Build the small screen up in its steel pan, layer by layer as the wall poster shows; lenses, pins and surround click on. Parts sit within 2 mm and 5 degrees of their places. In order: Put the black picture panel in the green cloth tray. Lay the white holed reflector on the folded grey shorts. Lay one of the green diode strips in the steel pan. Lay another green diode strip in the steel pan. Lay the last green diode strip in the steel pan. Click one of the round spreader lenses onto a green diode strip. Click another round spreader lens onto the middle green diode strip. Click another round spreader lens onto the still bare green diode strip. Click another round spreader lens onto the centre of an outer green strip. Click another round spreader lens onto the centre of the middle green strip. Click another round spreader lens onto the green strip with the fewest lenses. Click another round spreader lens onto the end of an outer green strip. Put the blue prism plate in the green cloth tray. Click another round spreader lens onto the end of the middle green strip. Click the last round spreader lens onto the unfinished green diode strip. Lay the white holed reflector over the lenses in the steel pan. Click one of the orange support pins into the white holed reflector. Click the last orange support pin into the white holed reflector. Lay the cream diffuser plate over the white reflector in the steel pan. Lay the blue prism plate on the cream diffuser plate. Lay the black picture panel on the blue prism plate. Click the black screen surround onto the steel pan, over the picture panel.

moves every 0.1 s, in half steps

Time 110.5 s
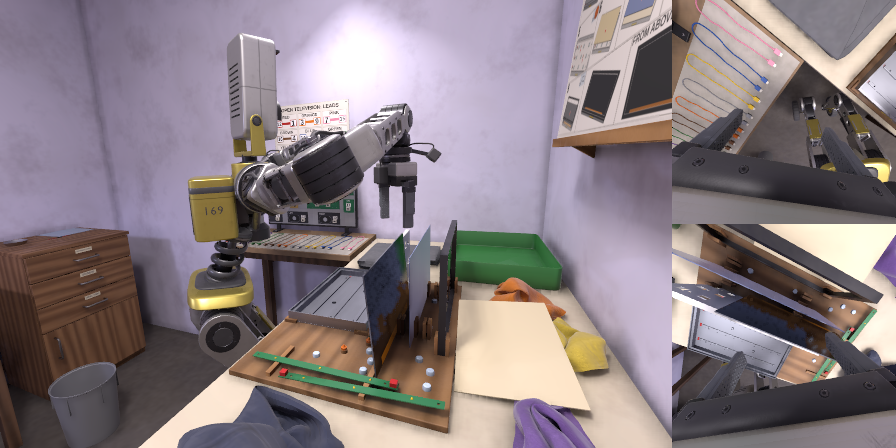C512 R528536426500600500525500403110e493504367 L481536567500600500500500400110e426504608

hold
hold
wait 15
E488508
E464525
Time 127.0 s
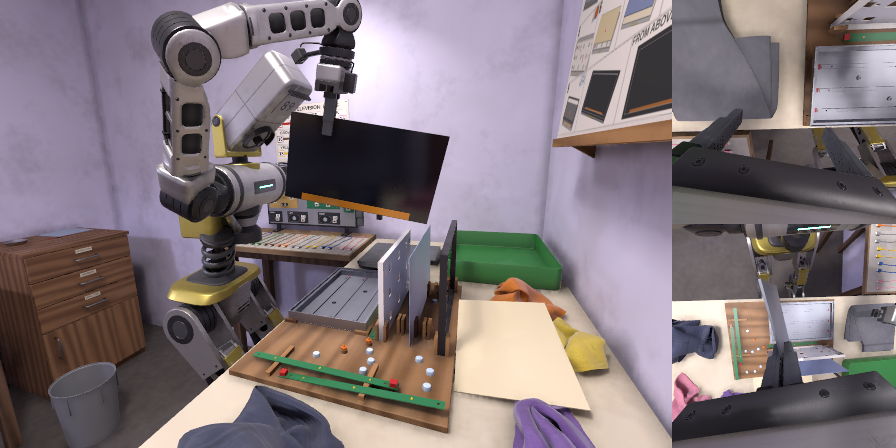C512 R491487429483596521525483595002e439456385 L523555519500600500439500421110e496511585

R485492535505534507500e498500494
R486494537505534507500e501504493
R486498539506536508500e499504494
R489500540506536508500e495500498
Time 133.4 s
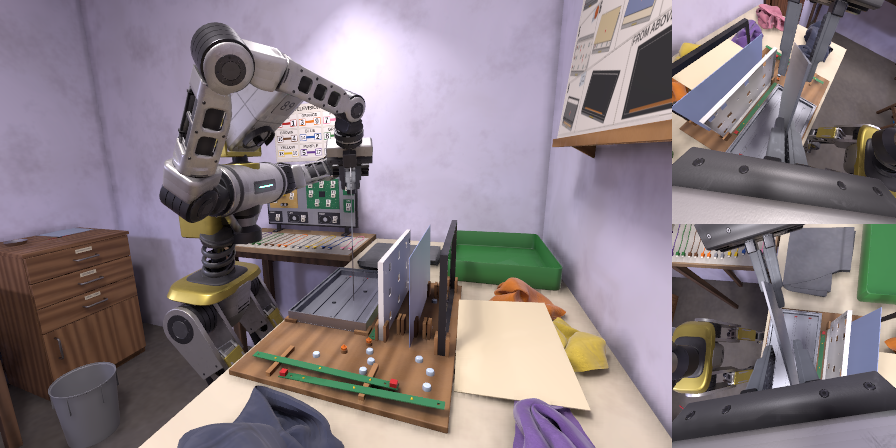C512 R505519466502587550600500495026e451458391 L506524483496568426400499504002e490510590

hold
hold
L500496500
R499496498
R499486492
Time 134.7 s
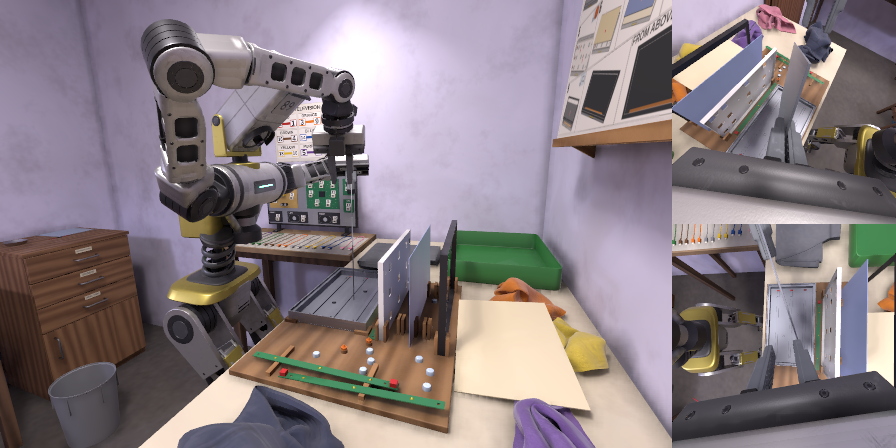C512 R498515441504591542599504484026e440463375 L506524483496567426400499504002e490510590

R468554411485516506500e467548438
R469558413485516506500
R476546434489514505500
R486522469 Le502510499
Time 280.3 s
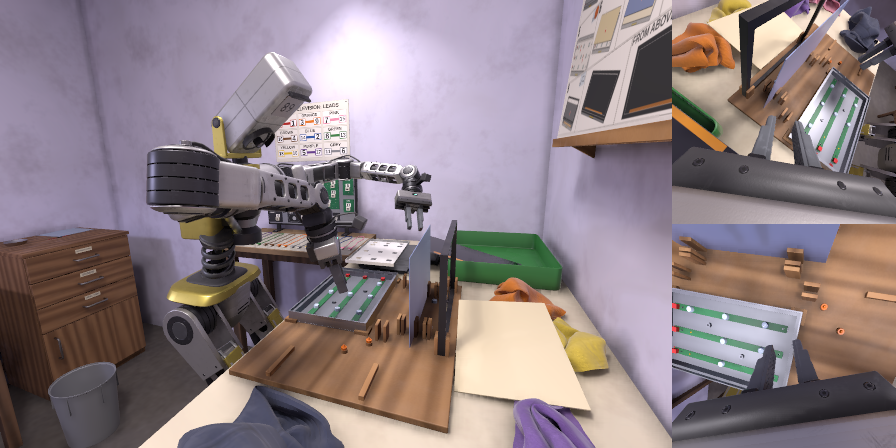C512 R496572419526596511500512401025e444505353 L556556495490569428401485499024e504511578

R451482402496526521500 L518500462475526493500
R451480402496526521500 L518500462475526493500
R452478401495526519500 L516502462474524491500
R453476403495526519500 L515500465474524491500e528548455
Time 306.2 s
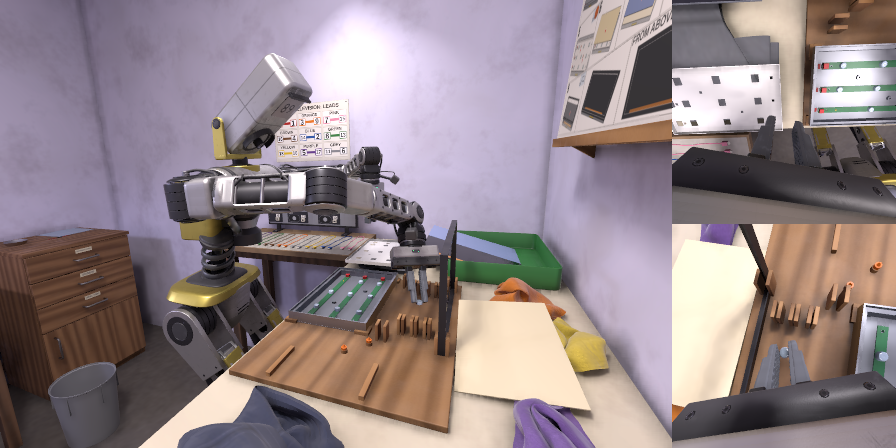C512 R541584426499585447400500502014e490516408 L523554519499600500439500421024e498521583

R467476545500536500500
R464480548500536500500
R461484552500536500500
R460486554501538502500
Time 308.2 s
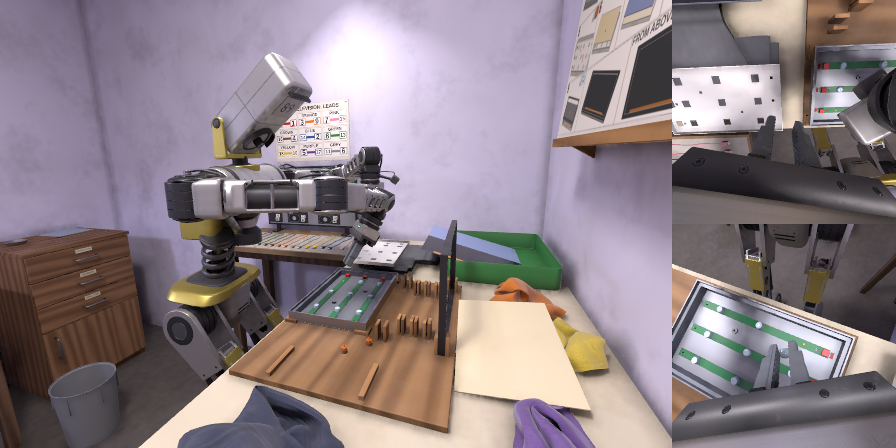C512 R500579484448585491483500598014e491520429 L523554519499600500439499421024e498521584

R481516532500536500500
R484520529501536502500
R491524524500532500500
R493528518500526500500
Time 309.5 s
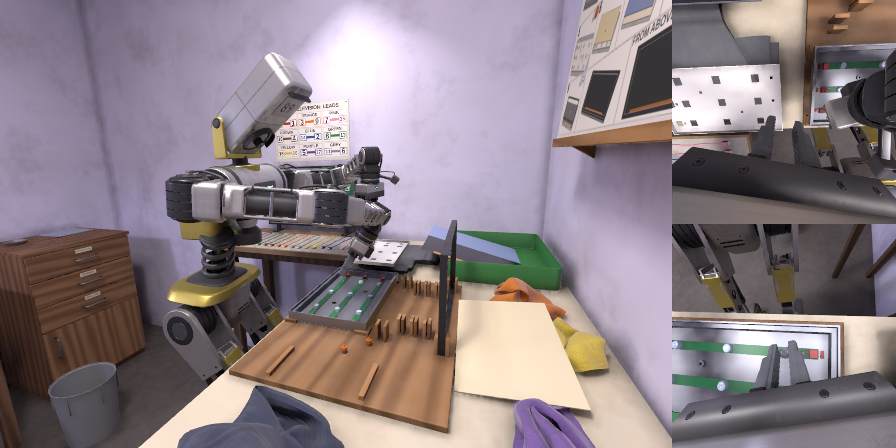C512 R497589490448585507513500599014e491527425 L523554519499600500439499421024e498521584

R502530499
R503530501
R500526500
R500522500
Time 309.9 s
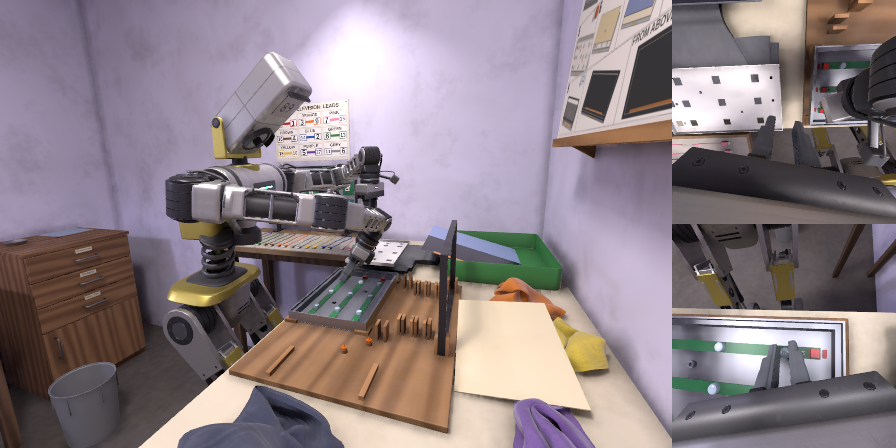C512 R497593490447584507513499599014e490529426 L523554519500600500439500421024e498521583

R500526500
R500522500
R498516501498500496500
R498510501
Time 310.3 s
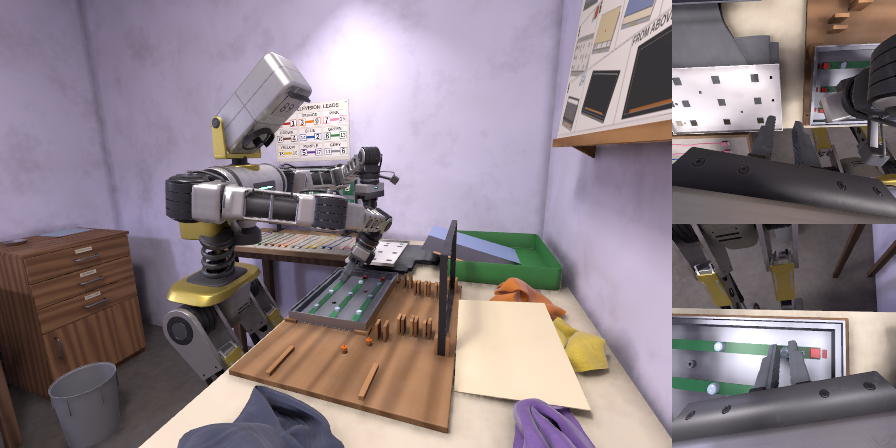C512 R497593490447585507513500599014e490530427 L523554519500600500439500421024e498521584

R498506501
R498504501
hold
hold
R498502501
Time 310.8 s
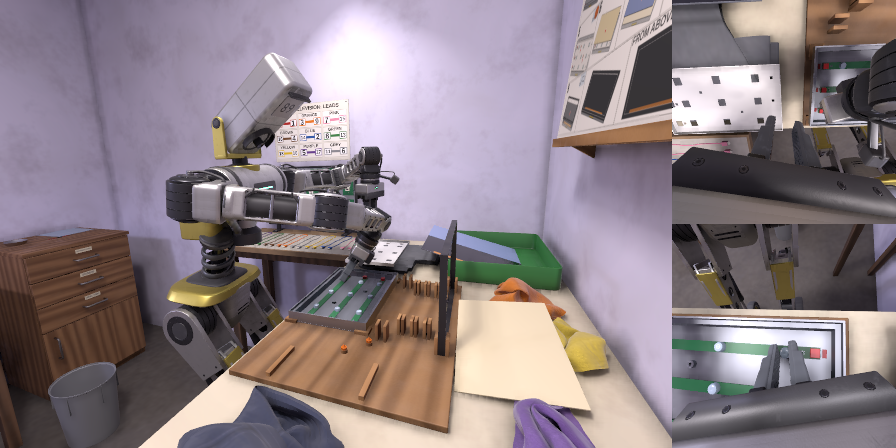C512 R497593490448585507513500599014e490529426 L523554519500600500439500421024e498521584

R498500501
R496500502
hold
R499500503
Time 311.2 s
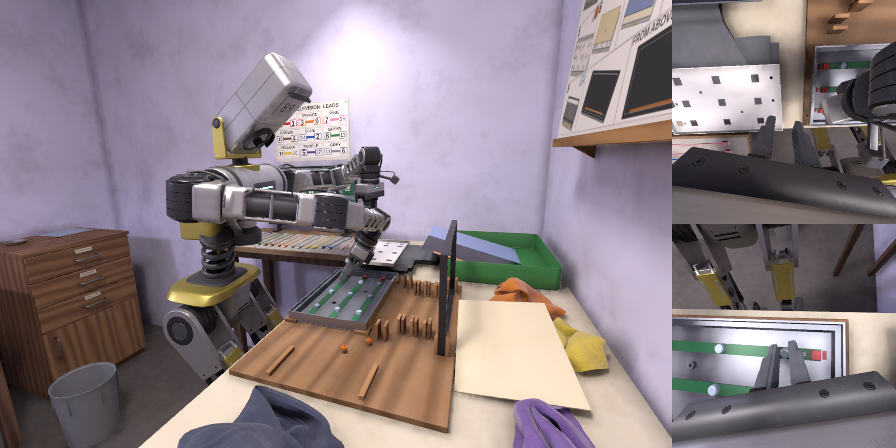C512 R497593491448585507513500599014e490529426 L523554519500600500439500421024e498521584

R499502503500500500510
hold
hold
hold
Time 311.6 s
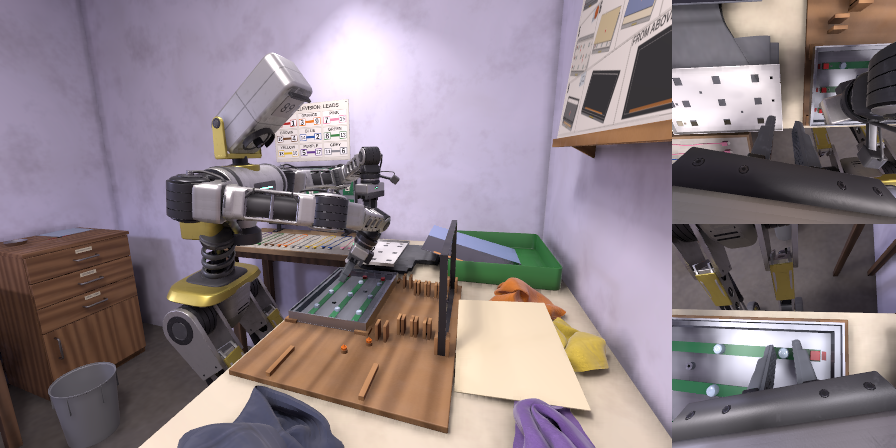C512 R496593491448585507513500599024e490529427 L523554519499600500439499421024e498521584

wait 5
R501498497
R503496497
hold
R502498499
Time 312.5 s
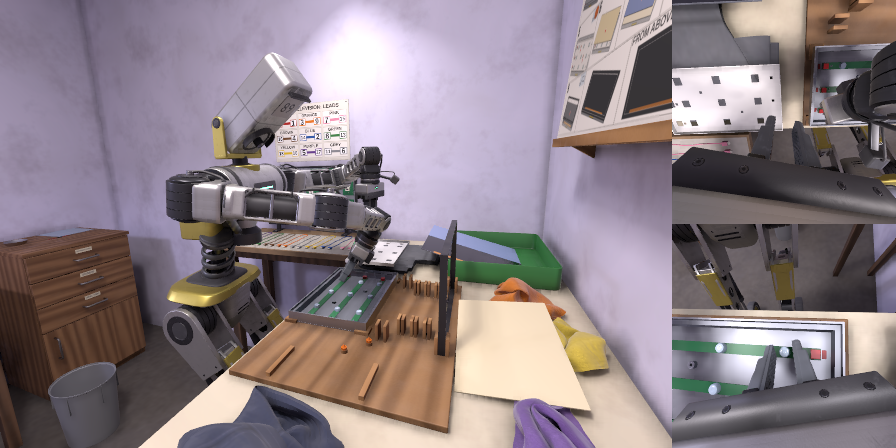C512 R497593491448585507513500599024e490529426 L523554519499600500439499421024e498521584

R502498499500500500476
hold
R500500500
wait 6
R500504500
R500508500
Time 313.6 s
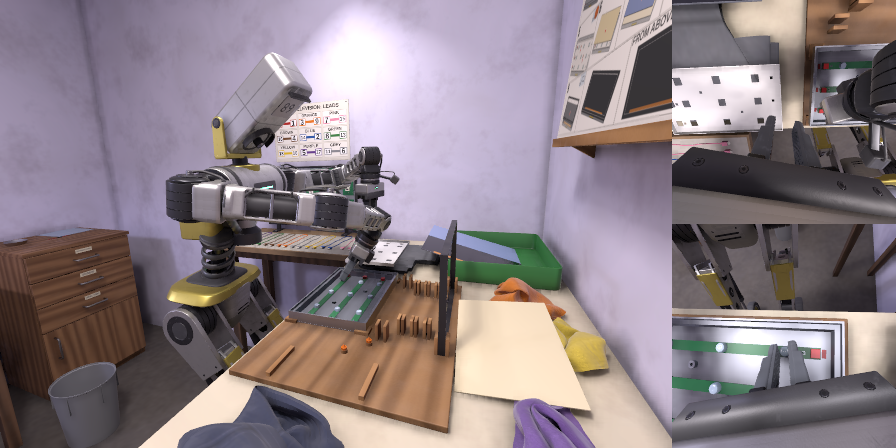C512 R497593491448585507513500599013e490529426 L523554519500600500439500421024e498521584

R500514500
R500520500
R500524500
R498526501
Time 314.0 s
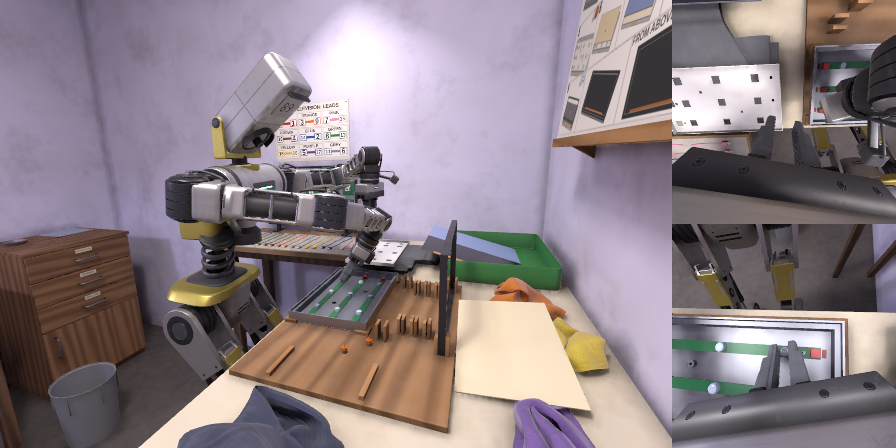C512 R497593491447584507513500599013e490529427 L523554519500600500439500421024e498521584

R498522501
R497516499
R497510499
R500506500
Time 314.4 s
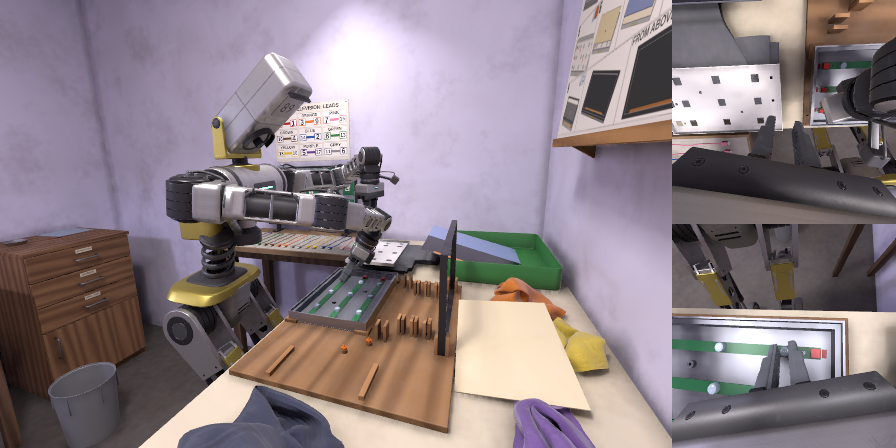C512 R497593491448585507513500599013e490529426 L523554519500600500439500421024e498521584

R500504500
hold
hold
R500500500500500500500
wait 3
R500500500500500500512
hold
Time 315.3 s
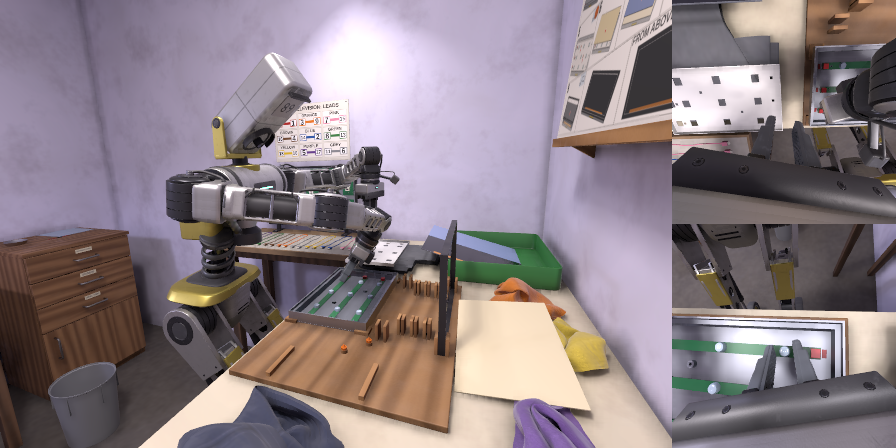C512 R497593491448585507513500599025e490529426 L523554519500600500439500421024e498521584

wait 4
R499498498
R498490494
R497480484501496497500 L503502501500500500494
R494468461502488495500 L507506506500506500500
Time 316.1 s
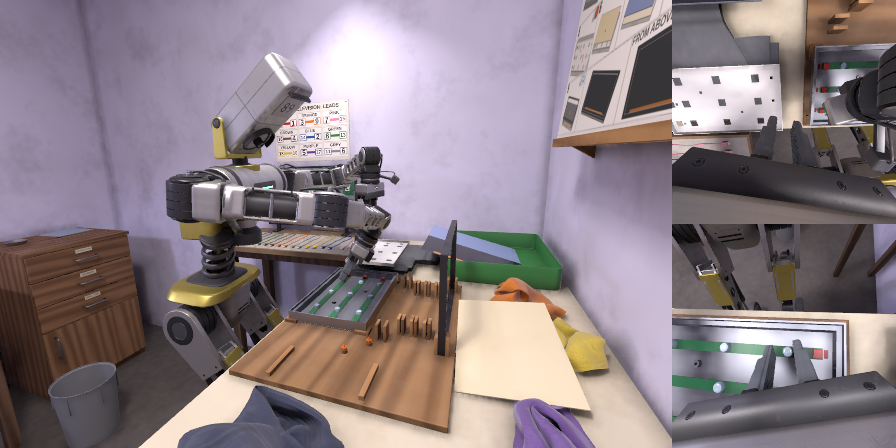C512 R497591489448585507512500599025e491528424 L523554519500600500439499421019e498521584

R488462438505478491500 L514512511500514500500
R485460415506472489500 L521520519500524500500
R483464401508468488500 L526526526502532499500
R482468394508466488500 L531530530502536499500
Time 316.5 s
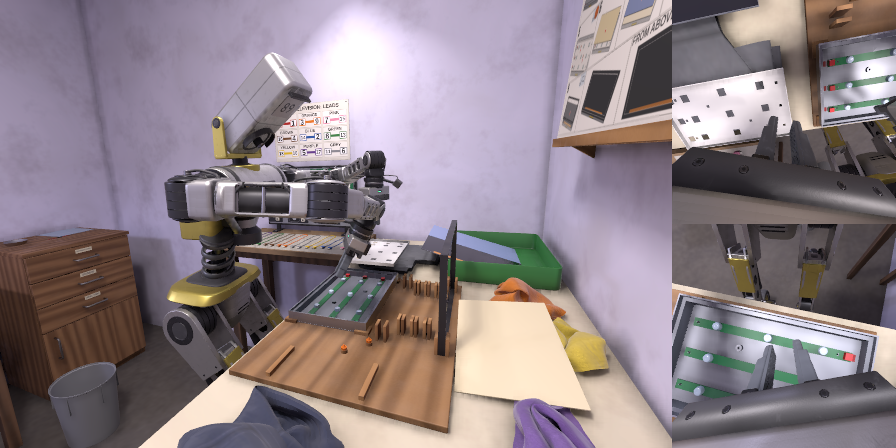C512 R494583472455589501493495600025e490520407 L527558523499600500427500432018e496522585

R484472393508464488500 L532530529500536500500
R484472393508464488500 L533532531500536500500
R482474392507464486500 L531532532500536500500
R482476392507466486500 L531532532499538498500
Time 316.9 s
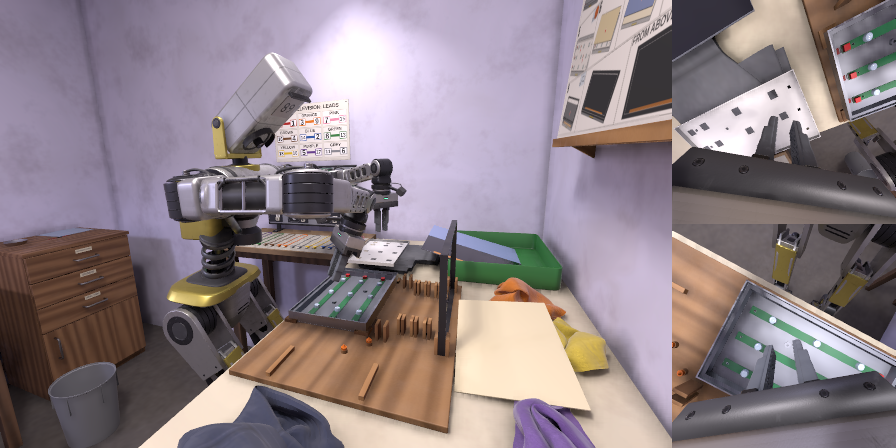C512 R490577449465593496466491594025e482514386 L534565530499600500411499454018e493523587

R482478392508466488500 L532530529499538498500
R482478392508466488500 L532530529500536500500
R480480393507466486500 L532530529500536500500
R479480396507466486500 L532532529502538499500
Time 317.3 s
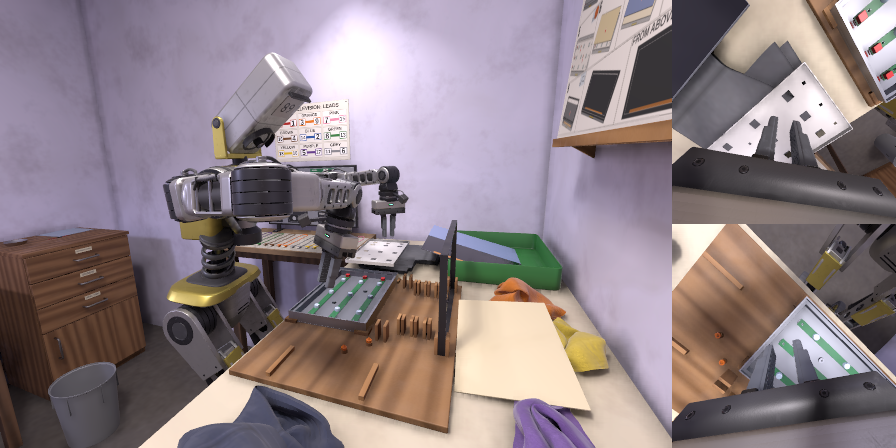C512 R486572426476597495443490582025e466511366 L541572536499600500402499480018e492524588

R479480396507464486500 L532530529502538499500
R479480396505464487500 L532530529500538500500
R476480395505466487500e378498446 L532530529499536498500
R477478397508466488500 L531532530499536498500
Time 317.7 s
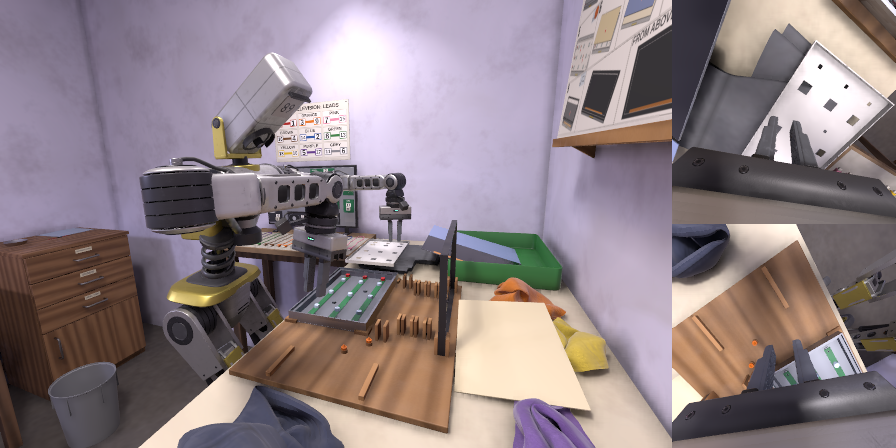C512 R481568404488599495423494564025e441511352 L548578542499600500400499507018e492526588

R478478398508466488500 L531532530500536500500
R477478403507468486500 L532530529500536500500
R480480415506470489500 L526524526502532499500
R486486438503478492500 L519518518501522497500
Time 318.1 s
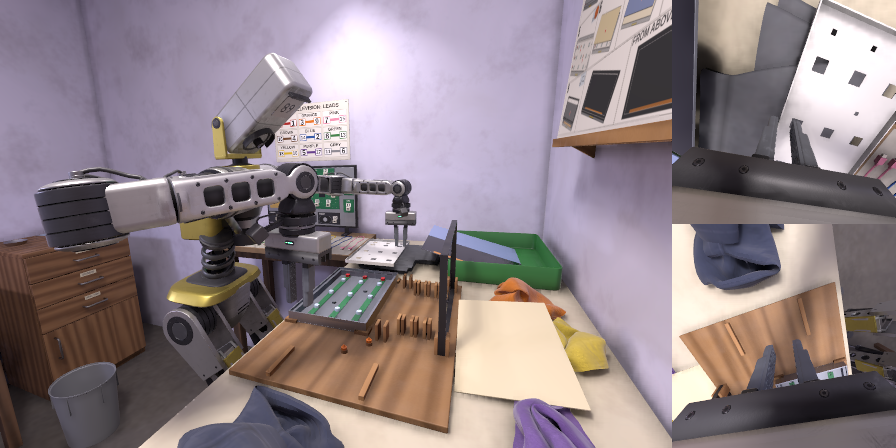C512 R476563384498600500410498544025e416514347 L554584548499600500405499532018e494528587

R492492462500486496500 L514512511499514498500
R497496484 L507506506500506500500
hold
R500500500
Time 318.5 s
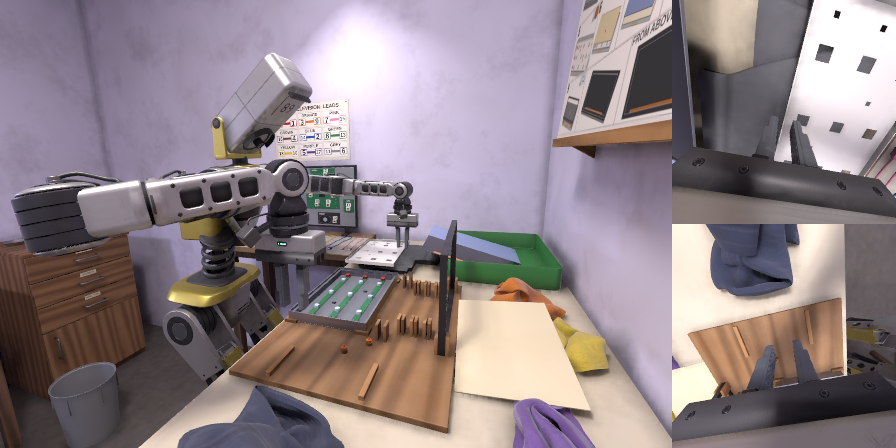C512 R475562379500600500408500538025e411515348 L556586550500600500408500538018e494528586

hold
L500500500
L500506500
L500514500
L499522503500498500500
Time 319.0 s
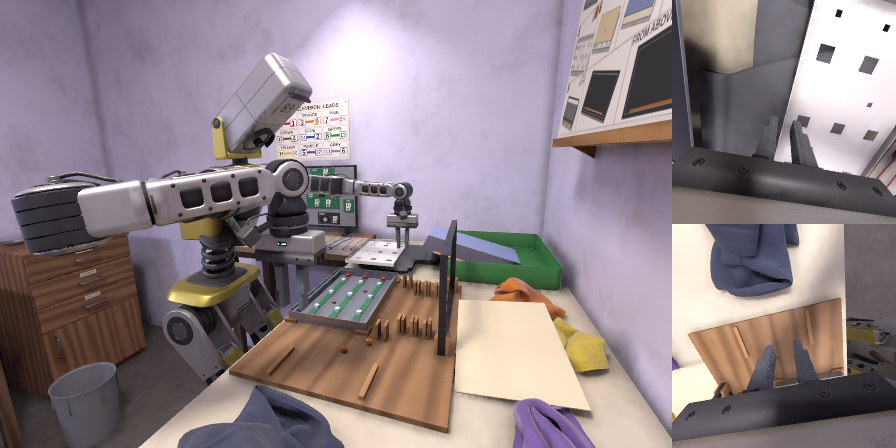C512 R475562379500600500408500539025e411515348 L556587550500600500407500538018e494529586

L499524503
L498518501
L499510498
L500504500
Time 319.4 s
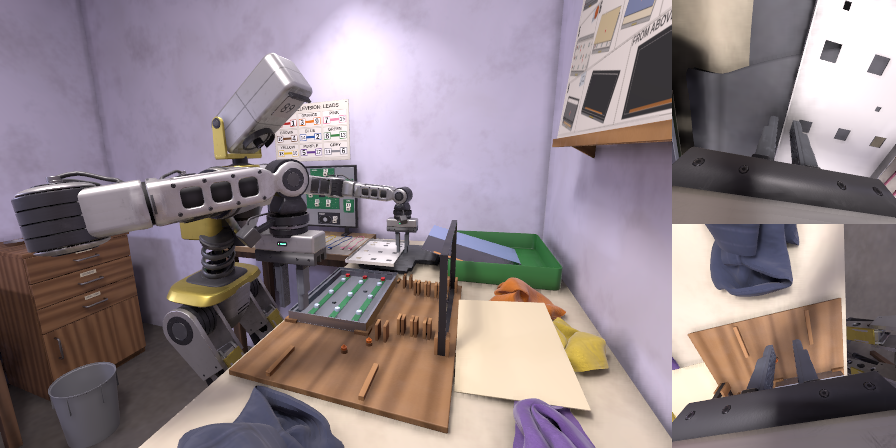C512 R475562379500600500408500539025e411515348 L556591550500600500407500537018e494530586

L500502500
hold
L500500500500500500482
hold
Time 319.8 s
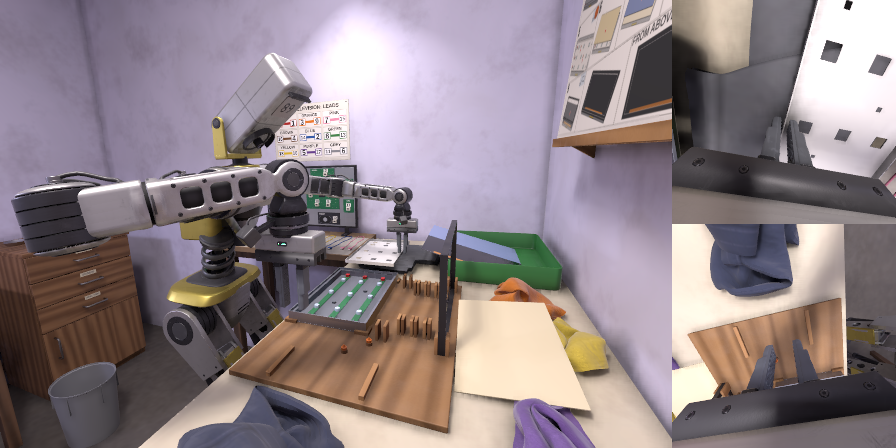C512 R475562379500600500408500539025e411515348 L556591550500600500407500537001e494530586

hold
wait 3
L500498500
L500494500
L500488500
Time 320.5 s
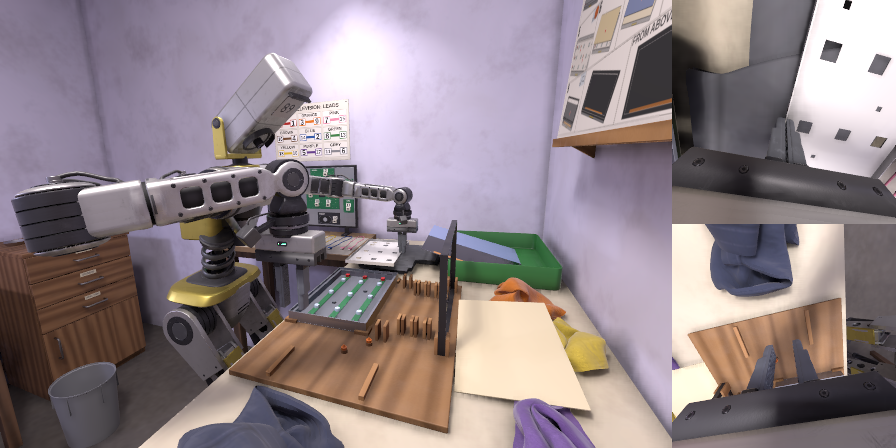C512 R475562379500600500408500539025e411515348 L556591550500600500407500537001e494529586

L500478500
L500474500
L500476500
L500482500
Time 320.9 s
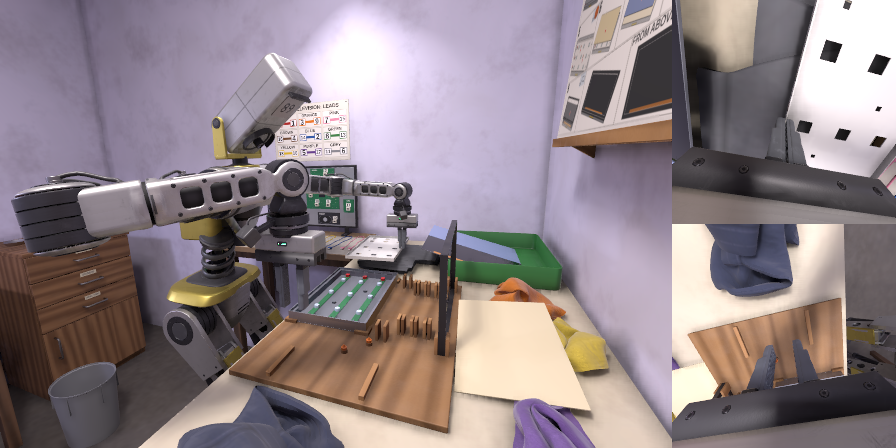C512 R475562379500600500408500539025e411515348 L556586550500600500407500537001e494528586

hold
hold
hold
L495498483e504492498
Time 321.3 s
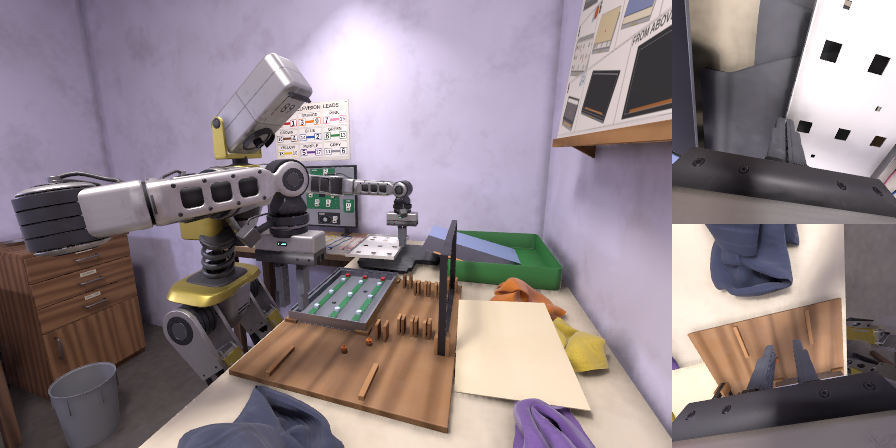C512 R475562379500600500408500539025e411515348 L556585550500600500407500537001e494528586

L489494464
L480490439
L470490417
L465486404500500500500
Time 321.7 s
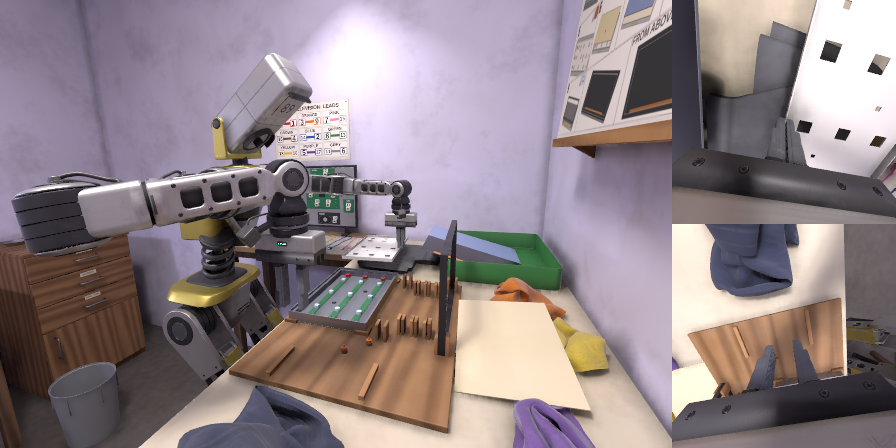C512 R475562379500600500408500539025e411515348 L552584538500600500407500537001e496528584

L463486396499502498500
L463486394
L463486394
L463486396
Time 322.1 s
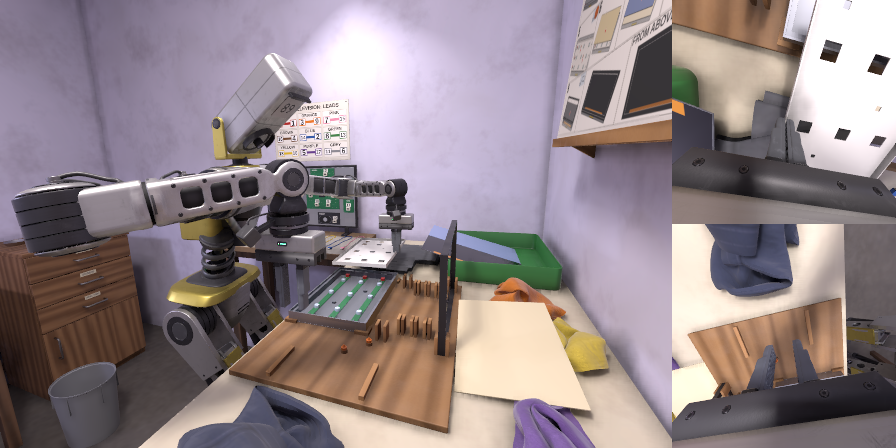C512 R475562379500600500408500539025e411515348 L544581516501600500407501538001e504531576

L463488396e544506440
L461490395
L461490395
L463492394499500498500
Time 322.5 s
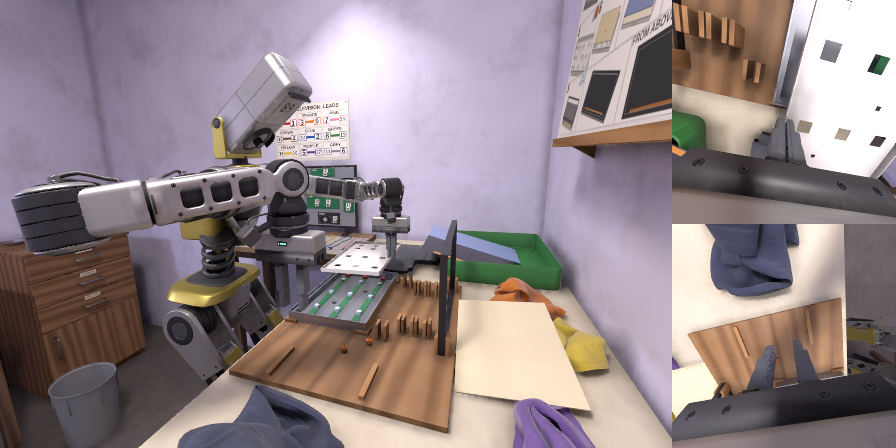C512 R475562379500600500408500539025e411515348 L536578493501600500407501538001e513532561

L463492396
L463496396
L463500396498502501500
L464506398
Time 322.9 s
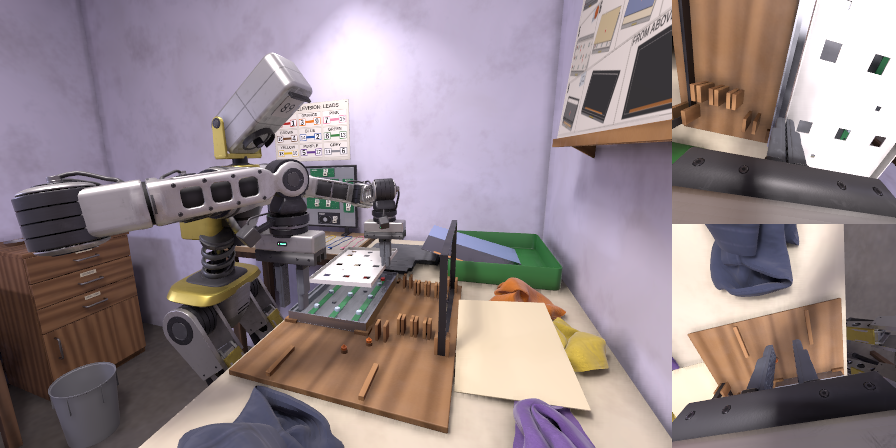C512 R475562379500600500408500539025e411515348 L528578471502600500407502538001e519535542

L468514407499502498500
L476524430e503506436
L485532454
L494528476
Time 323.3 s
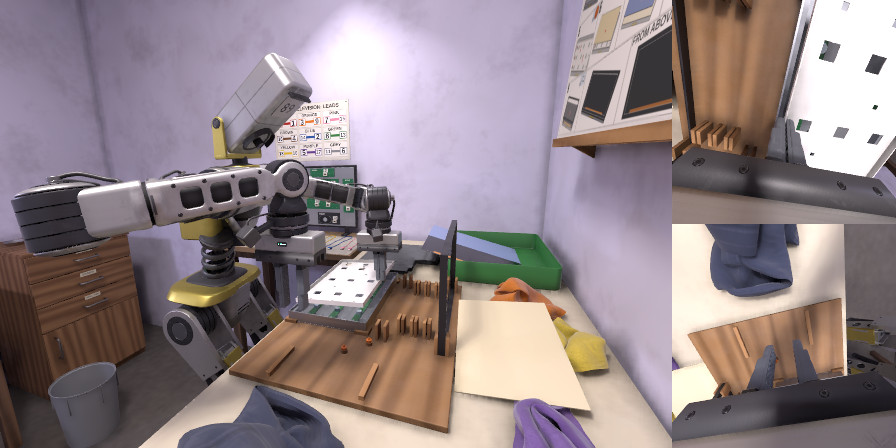C512 R475562379500600500408500539025e411515348 L523582455503600500408503539001e520536527

L497522493
hold
L501504502
hold
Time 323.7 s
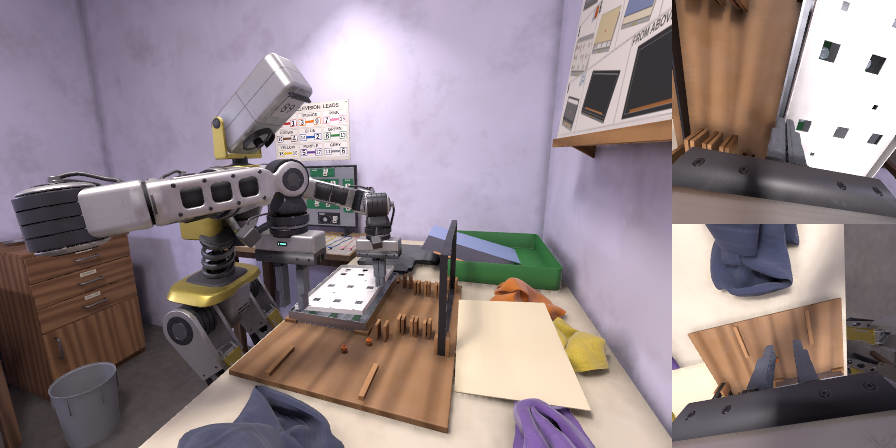C512 R475562379500600500408500538025e411515348 L522585454503600499408503539001e520538527

hold
L500502500
L500506500501500502500
L500510500502498504500
L500514500502498506500
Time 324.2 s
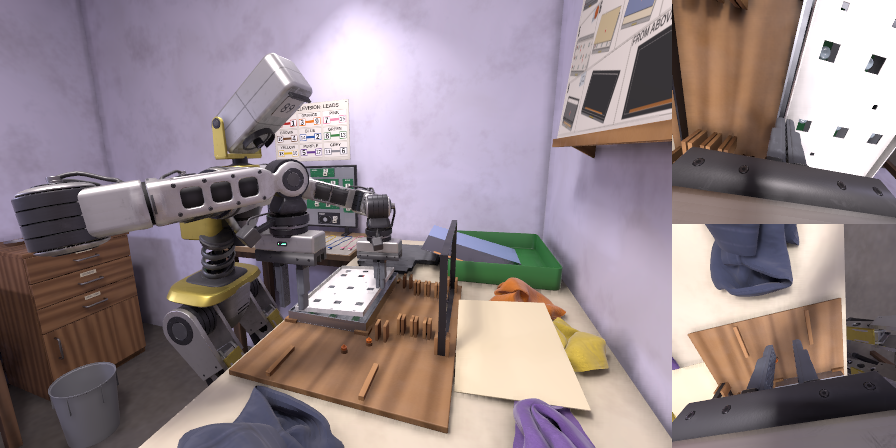C512 R475562379500600500408500539025e411515348 L522586454502600500408502538001e519539526

L500516500
L498516501
L500514500501500502500
L500512500
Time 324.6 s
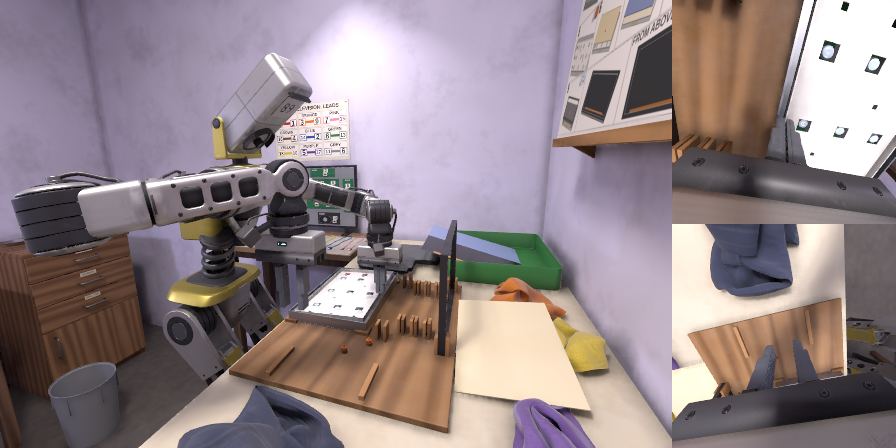C512 R475562379500600500408500539025e411515348 L522590454500600501407500538001e519540526

L500508500
L500508500
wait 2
L500500500
hold
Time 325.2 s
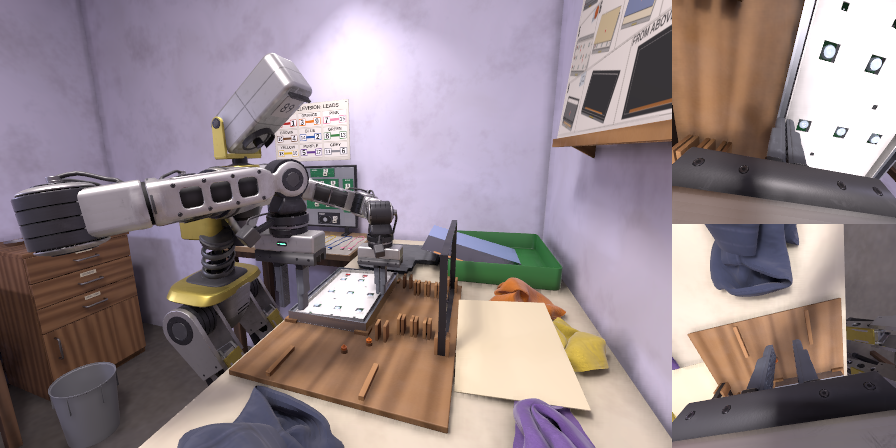C512 R475562379500600500408500539025e411515348 L522590454500600501407500538001e519540526

hold
hold
L500500500
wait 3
R508510508502502499496 L498504501500500500510
R518524516502506499500 L498508501500500500508
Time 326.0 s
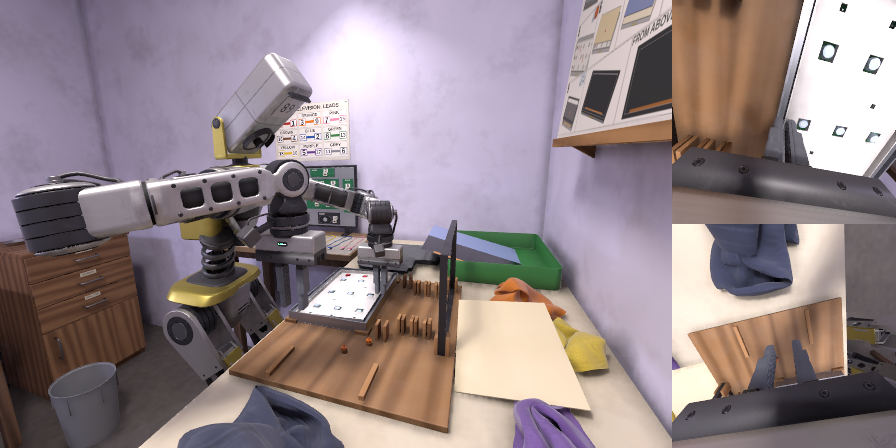C512 R476563379500600500408500539021e411515348 L522590454500600501407500538011e519540526

R534542529500512500500 L496508502
R545556539500516500500
R552564545500520500500 L493508503
R554568549500520500500
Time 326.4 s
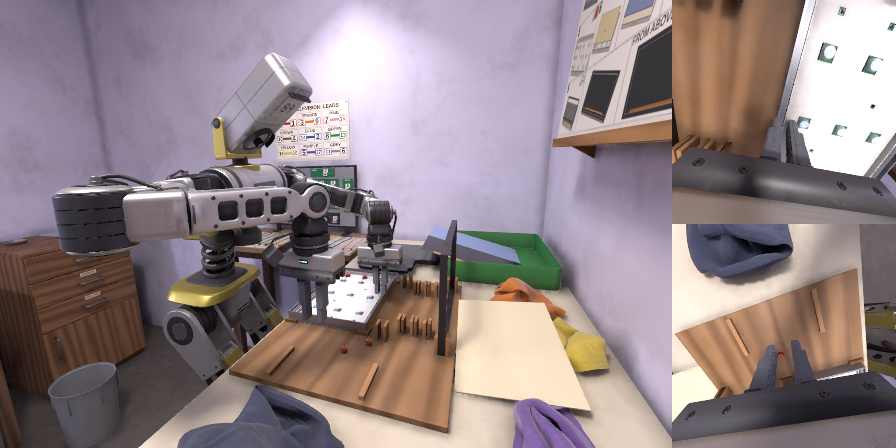C512 R485574387500600500413500549021e424516348 L522590454501600500407501538008e519540526

R556566548500518500500
R550562544500518500500 L494506502
R539546533499514498500 L494498502
R525530522499510498500 L495486504
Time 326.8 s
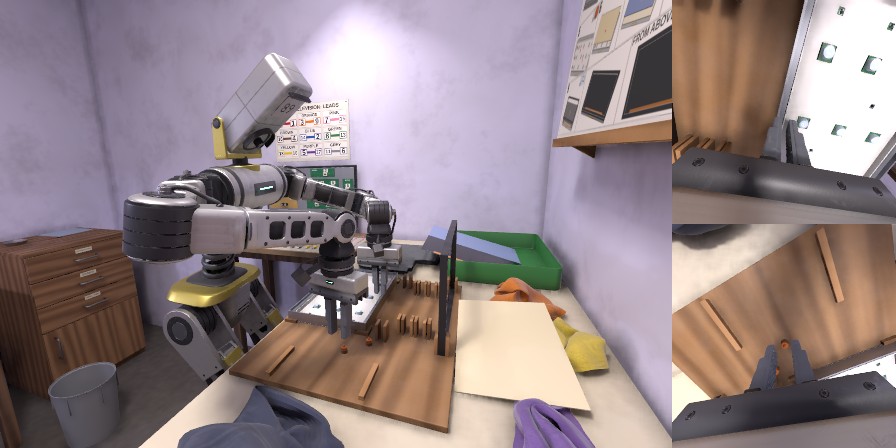C512 R495587396499600500420500559021e440520351 L522590455500600501407500538007e519540526

R511514510 L498466512501494502500
L500448526500488500500
L501442548500480500500
L501444567499474503500e505466566
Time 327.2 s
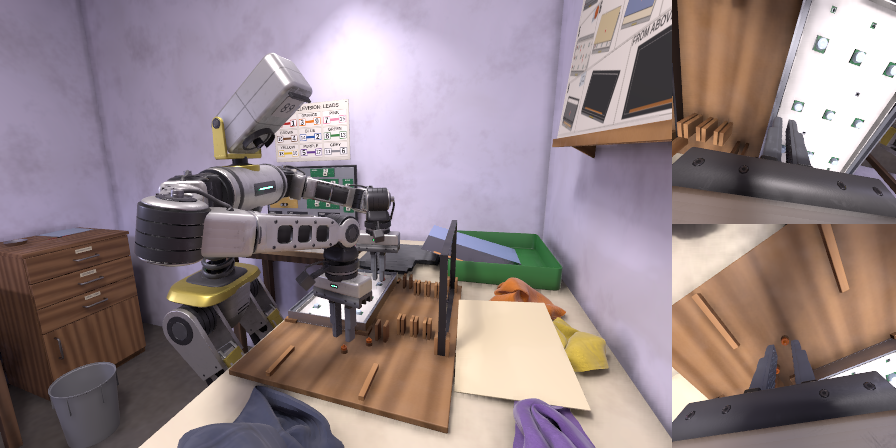C512 R496588397500600500421500561021e442520352 L522581460500600501405500530007e520537531

L501450582499470503500e501456582
Re500492500 L500456590501468502500e493464588
L499462594501468502500
L502464595501468502500
